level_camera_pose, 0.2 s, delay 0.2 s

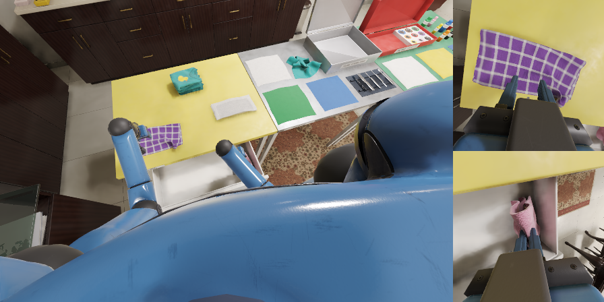R 78 839 333, 40 91 13, 86 -42 28, 9. L -409 717 406, -13 92 36, 95 1 31, 43. Base. Camera 1637, 0 91 42, 100 0 0
R519710333540591513586458528009 L398679352487592536595501531043 B500500500

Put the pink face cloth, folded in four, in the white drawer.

R513715331550585516581448526005
